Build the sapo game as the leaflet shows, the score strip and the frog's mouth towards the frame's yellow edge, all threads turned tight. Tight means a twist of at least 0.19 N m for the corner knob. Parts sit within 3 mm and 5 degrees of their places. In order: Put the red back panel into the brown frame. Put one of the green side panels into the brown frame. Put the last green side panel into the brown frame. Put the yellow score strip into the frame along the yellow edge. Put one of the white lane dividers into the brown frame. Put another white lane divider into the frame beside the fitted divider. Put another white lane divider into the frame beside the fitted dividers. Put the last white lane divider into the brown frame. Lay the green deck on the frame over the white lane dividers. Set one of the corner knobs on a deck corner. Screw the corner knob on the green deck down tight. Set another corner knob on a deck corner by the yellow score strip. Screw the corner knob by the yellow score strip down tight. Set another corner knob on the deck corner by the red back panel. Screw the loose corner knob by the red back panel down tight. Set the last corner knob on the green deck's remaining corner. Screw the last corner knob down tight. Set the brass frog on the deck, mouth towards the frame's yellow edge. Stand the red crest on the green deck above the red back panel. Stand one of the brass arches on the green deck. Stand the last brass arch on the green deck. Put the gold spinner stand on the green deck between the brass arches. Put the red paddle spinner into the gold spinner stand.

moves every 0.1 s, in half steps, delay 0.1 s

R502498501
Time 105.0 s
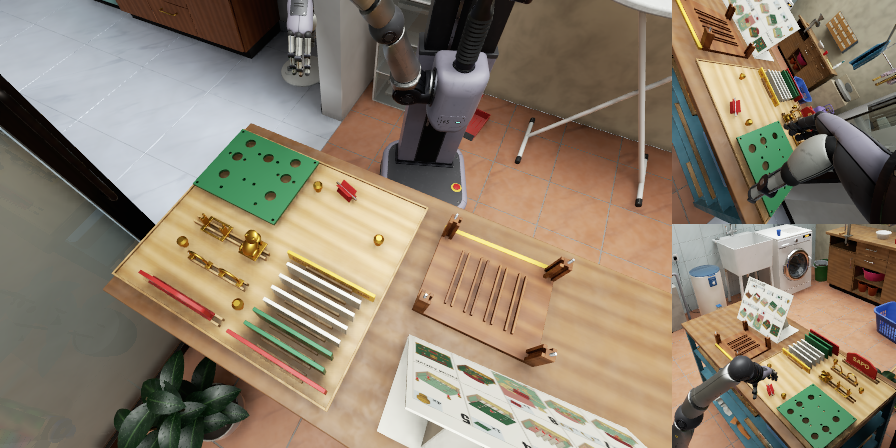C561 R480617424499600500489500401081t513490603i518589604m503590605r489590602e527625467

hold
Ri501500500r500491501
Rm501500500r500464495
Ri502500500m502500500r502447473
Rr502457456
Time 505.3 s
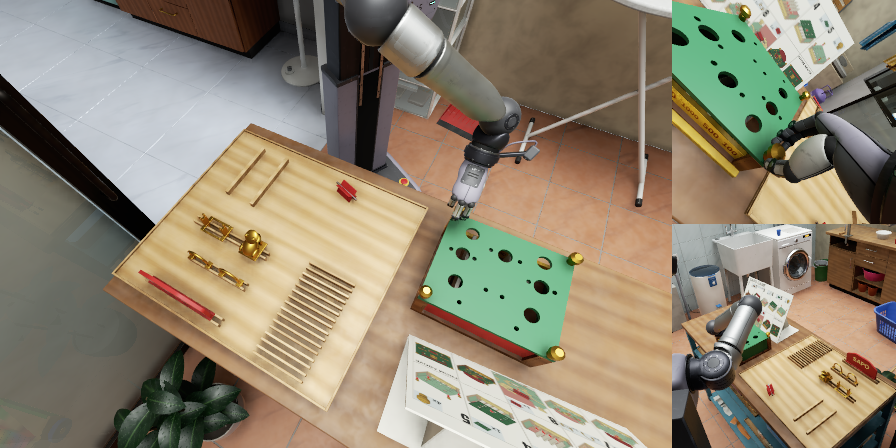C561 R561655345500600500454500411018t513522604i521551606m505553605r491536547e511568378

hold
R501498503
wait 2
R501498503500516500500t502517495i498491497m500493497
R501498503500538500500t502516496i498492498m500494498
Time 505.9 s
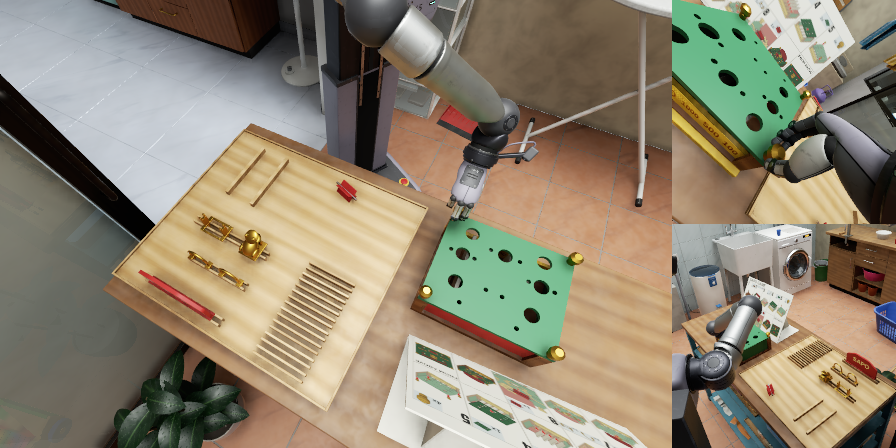C561 R561655345500600500454500411018t513522604i521551606m505553605r491536547e511568378

R499498502500570500500t502515496
R499498502500598500500t503514496
R499498502501618503500i498493497m500494497
R501498503501628503500
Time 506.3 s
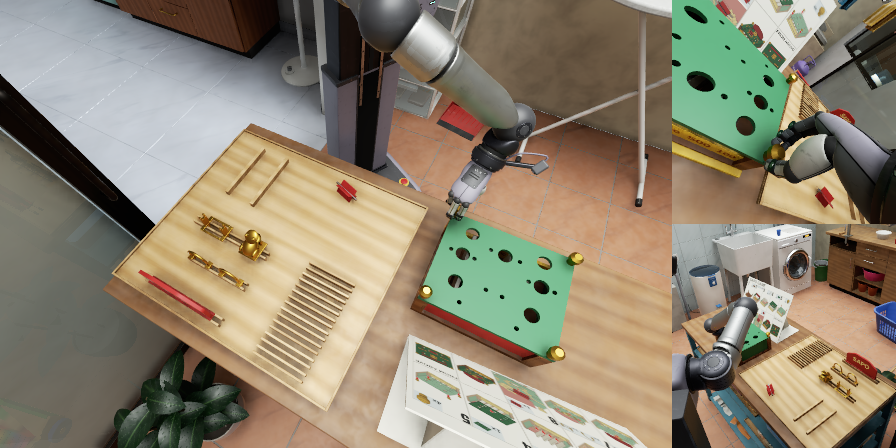C561 R561655345500600500425500434018t512521604i520551606m506553605r491536547e516570378

R500498504502632501500t503514497i499494498m500495498
R500498504500632500500
R500498504500632500500
R500498504499626502500
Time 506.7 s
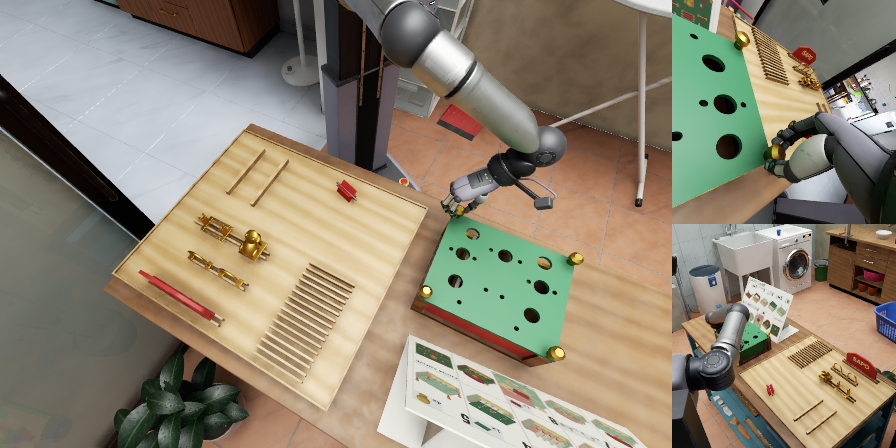C561 R560655345500600501400500498018t512522605i521551606m506554606r491536547e525578379

R501498503499594502500
R501498503
hold
hold
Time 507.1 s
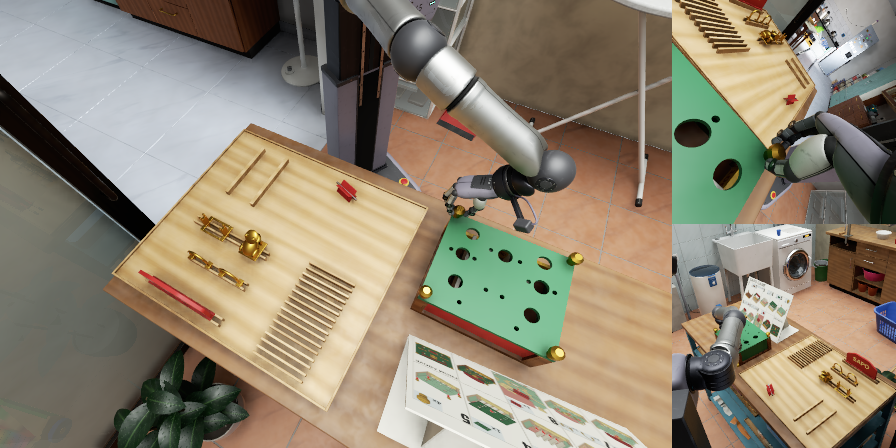C561 R560655345500600500411500545018t512522605i521552606m506554606r491536547e530586381

R501498503500502500500t504512496
hold
R501498503500498500500t503509498i498494498m499495498
R502498501500484500500t500503500i499498500m500498500
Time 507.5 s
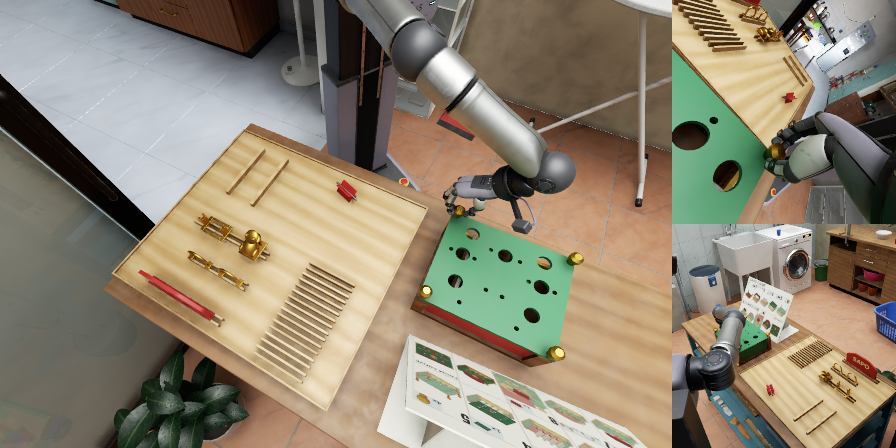C561 R560655345500600501411500546018t513522604i521552606m506554606r491536547e530586381

R502498501500462500500t499499500i500501500m500501500
R502498501501428498500t499498500i500502500m500502500
R502498501501396498500t499497500i500503500m500503500
R502498501501374498500t500496500i500504500m500504500
